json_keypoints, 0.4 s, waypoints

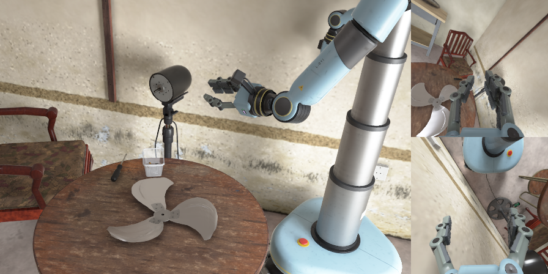R 273 -174 822, 7 8 -99, 1 100 8, 104. L 217 593 1010, 98 1 -18, 11 -81 58, 24. Camera -400 1358 1463, 54 -66 -51, -75 -66 5
{"right": {"points": [264.1, -183.4, 941.1, 272.1, -236.1, 817.0, 273.0, -112.5, 826.5]}, "left": {"points": [99.1, 591.9, 1031.1, 219.6, 574.8, 1022.4, 214.8, 610.3, 997.1]}}

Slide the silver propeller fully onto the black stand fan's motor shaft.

{"right": {"points": [257.9, -187.5, 944.6, 261.4, -243.4, 821.7, 259.3, -119.6, 827.9]}, "left": {"points": [114.1, 614.9, 1065.7, 234.4, 634.7, 1062.5, 222.0, 655.7, 1026.1]}}
